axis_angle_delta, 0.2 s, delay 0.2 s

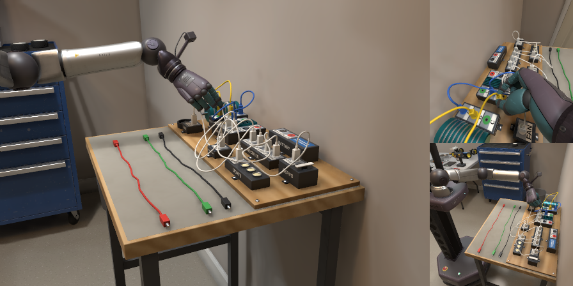R 695 156 903, 64 2 -77, 3 -100 1, 0, tips 12 37 124, 18 58 125, 7 45 63, -10 43 56, -22 42 51. Base. Camera 265 -842 1190, 36 87 -34, 92 -39 -2

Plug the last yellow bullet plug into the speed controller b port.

position: 0.1 -1.0 -0.4; rotation: -0.06 0.60 0.80 0.1; thumb: 0.5 2.2 -0.9; index: 0.2 -2.2 -0.9; middle: 0.0 0.0 0.0; ring: 0.0 0.0 0.0; little: 0.1 -0.1 0.0
base: 0.0 0.0 0.0
